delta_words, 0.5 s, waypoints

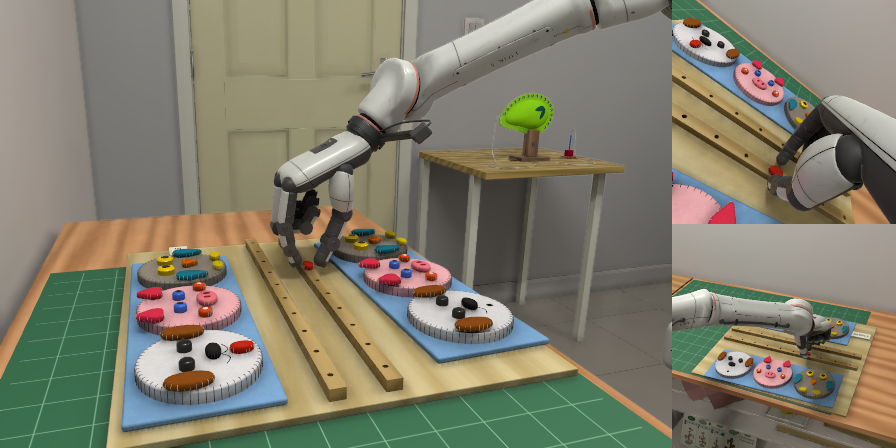R -40 275 832, -9 100 -3, -95 -9 -31, 6, tips 21 46 177, 22 86 178, 9 62 106, -14 57 94, -31 55 85. Base. Camera 321, 0 26 96, 100 -1 0

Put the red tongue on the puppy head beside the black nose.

R down 6 tipaway 0 close 1t500502500i500499500m500500500r500500500l500500500
